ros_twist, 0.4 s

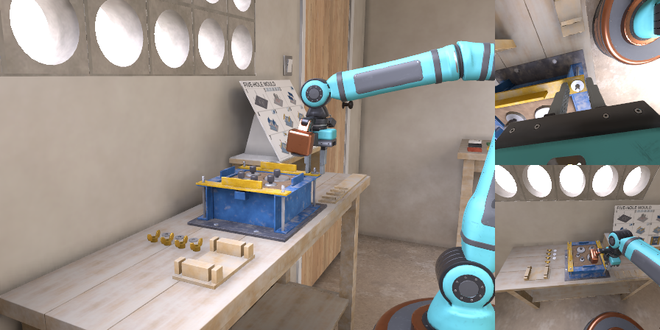R 485 -4 117, 0 0 -100, -98 18 0, 33. Camera 304 1252 385, 29 -94 -20, -96 -30 -1

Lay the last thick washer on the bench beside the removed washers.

twist: {linear: {x: 0.000, y: 0.000, z: 0.012}, angular: {x: 0.00, y: 0.00, z: 0.00}}
gripper: {position: 0.000}
